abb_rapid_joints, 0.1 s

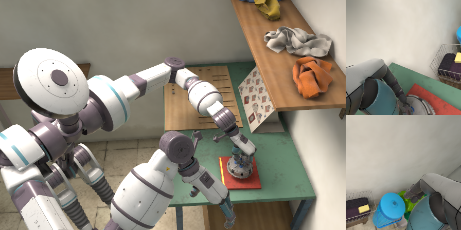R joints 108 14 -58 105 52 -114 70, 687 100 458, 0 1 -100, 100 0 0, 119, tips 21 -14 152, 30 130 154, 6 130 155. L joints -10 73 27 121 49 -61 43, 559 550 127, 1 0 -100, -97 -26 0, 4, tips 26 -42 153, 24 -76 155, 9 -56 78. Torso joints 473. Base. Camera 959 -335 1351, -50 52 -69, 75 66 -4
T_ROB_R: MoveAbsJ [108.4,14.4,-58.2,104.8,51.7,-113.7,70.2], vmax, fine, tool0;
T_ROB_R: g_MoveTo 119.0;
T_ROB_R: Set_thumb [21.3,-13.6,151.9];
T_ROB_R: Set_index [29.9,129.6,153.6];
T_ROB_R: Set_middle [5.8,130.3,154.5];
T_ROB_L: MoveAbsJ [-10.3,72.6,27.2,120.9,49.2,-61.5,43.0], vmax, fine, tool0;
T_ROB_L: g_MoveTo 3.6;
T_ROB_L: Set_thumb [25.9,-41.8,152.9];
T_ROB_L: Set_index [23.7,-75.7,154.6];
T_ROB_L: Set_middle [8.9,-56.0,78.5];
Set_torso [473.3];
Set_base [0.0,0.0,0.0];

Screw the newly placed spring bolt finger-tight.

T_ROB_R: Set_thumb [21.2,-13.5,151.9];
T_ROB_L: MoveAbsJ [-10.3,72.6,27.4,120.9,49.4,-61.7,42.9], vmax, fine, tool0;
T_ROB_L: g_MoveTo 6.7;
T_ROB_L: Set_thumb [25.9,-38.8,152.9];
T_ROB_L: Set_index [23.7,-77.7,154.6];
T_ROB_L: Set_middle [8.9,-56.0,80.5];
Set_base [-0.1,0.0,0.0];
